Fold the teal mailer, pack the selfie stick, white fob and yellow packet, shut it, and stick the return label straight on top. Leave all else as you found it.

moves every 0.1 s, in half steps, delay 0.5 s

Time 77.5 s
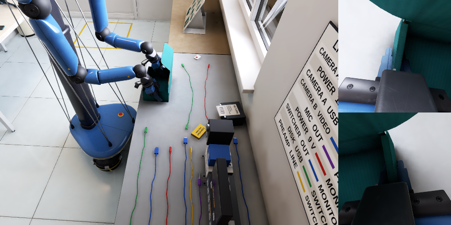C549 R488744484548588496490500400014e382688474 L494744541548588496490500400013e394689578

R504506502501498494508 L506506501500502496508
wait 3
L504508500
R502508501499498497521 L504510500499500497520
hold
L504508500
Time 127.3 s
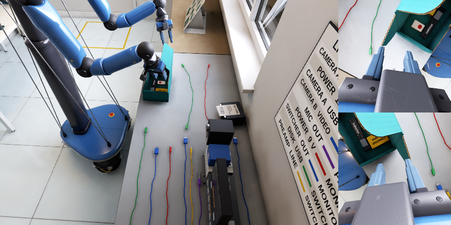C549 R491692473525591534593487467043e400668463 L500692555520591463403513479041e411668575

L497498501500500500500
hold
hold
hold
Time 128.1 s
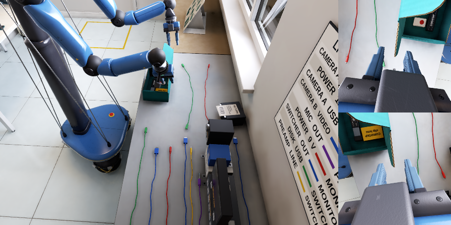C549 R499694468520590539598483490040e411663459 L507694553512590458402517510041e423662575

hold
R501500503
hold
hold
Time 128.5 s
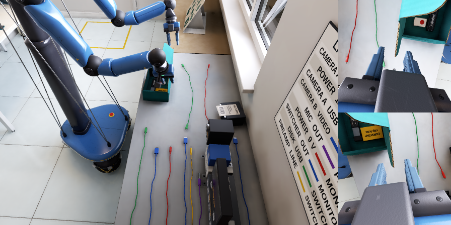C549 R499694468520590539598483490040e411663459 L507694553512590458402517510041e423662575

hold
R498516508501500507491 L495516493502500505490
R496532516501498514483 L492534486502500513481
R497536519500498516500 L493538485502500517500
R498534517501500514465 L494534485501500514460
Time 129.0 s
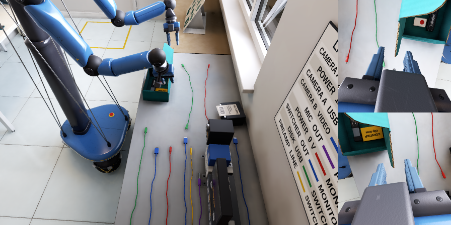C549 R499694469520590539598483490040e411663459 L507694553512590458402517510041e423662575

R499520511 L498520492500500509500
R498506504501500503500 L496506498
R497500501 L497498501
hold
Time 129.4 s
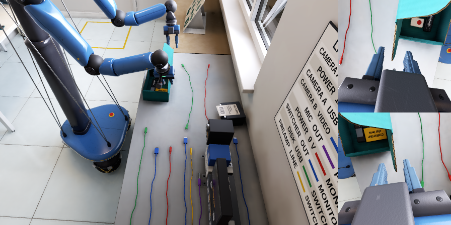C549 R498700472512591539599491491023e414661460 L506700551504591459401509510041e425661574

hold
hold
hold
R497500501500504500500 L497500501500496500500
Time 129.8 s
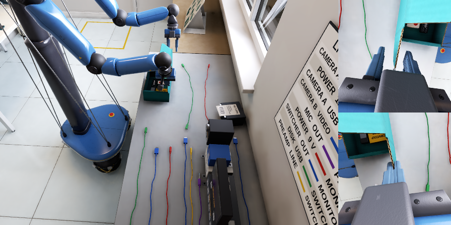C549 R498702473508591540599495491002e415661460 L505702550501591459401505510025e426660574

R486500504502524501500 L487500500500476500500
R474502506502546501500 L473500499499454502500
R467502510503556499500 L467500498498444499500
R468502512504558497500 L466502495497440496500
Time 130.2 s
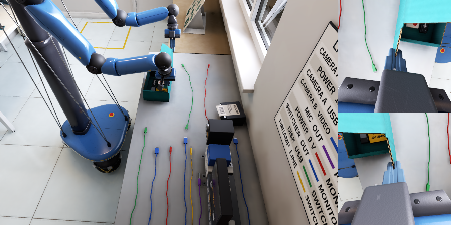C549 R498702473508591540599495491002e415661460 L506702550501591459401505510002e426660574

R472504514503560495500 L471502491497440496500
R475504516503560495500 L473502487495440497500
R478504520505560496500 L476504485495440497500
R481504522505560496500 L477504483495440497500
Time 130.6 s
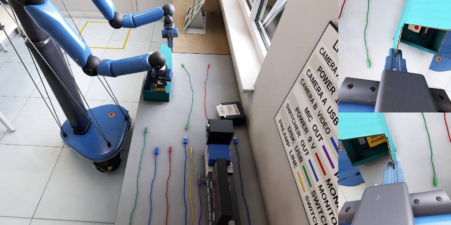C549 R495702474518591538594495468002e409664461 L502702550510591459401505486002e420664574

R483504523505560496500 L478504481495440497500
R485504524507558495500 L479504480495440497500
R487506525507558495500 L480504478493442496500
R488506526507558492500 L483506477492442493500
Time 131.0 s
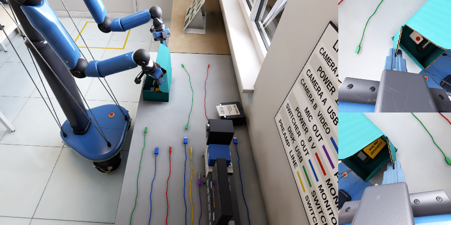C549 R489703477536589528570494429002e392671465 L496703548530589466417506444002e403670573

R488508526508558490500 L484508475490444492500
R487510525509554487500 L483510477488446489500
R481518519507540474500 L476518485488460475500
R473528512503524461500 L470528493491476463500
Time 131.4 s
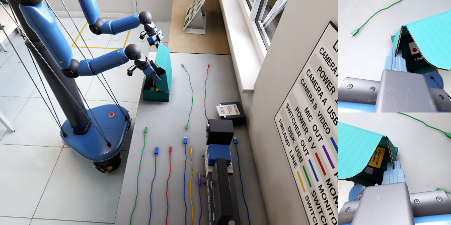C549 R485704482550586509526496403002e378673468 L491704544548586482457505410002e387673572

R465538506499510452500 L465538501492490452500
R464542503494502449500 L465542506494498449500
R472538501494500456500 L472538505496500457500
R484532500496498466500 L482532504498502467500
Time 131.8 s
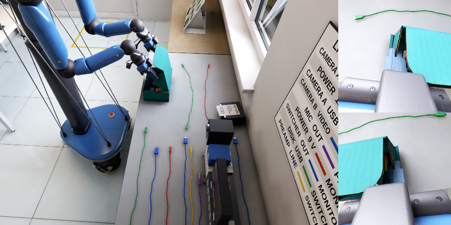C549 R482705487559580494489500401002e374674468 L488705540560580495492500400002e382674573

R491528500495498472500 L489530503499502472500
R489526499496500475500 L490528501498500474500
R489524499496500475500 L489528503498500474500
R491524500496500475500 L489528503500502475500
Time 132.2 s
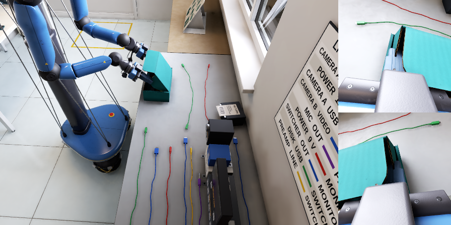C549 R475713488584554488484504401002e356673461 L480713540584553496498496400002e364672582

R495520502496500477518 L492522502500502479518
R499510502 L496512500499500490500
R502500501499500497500
R502498501
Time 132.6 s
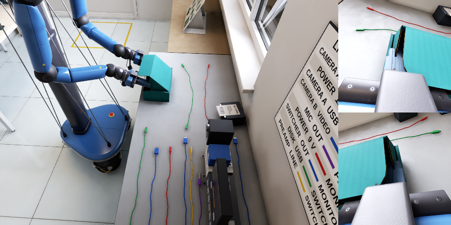C549 R472719488594533488486504401002e353672457 L478719540594533494495496400002e361671586

hold
hold
hold
hold
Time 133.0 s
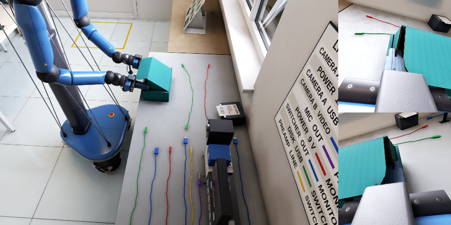C549 R471723488597521488487504401002e355672458 L476723540598521493494496400002e363672585

hold
hold
L501500503
hold
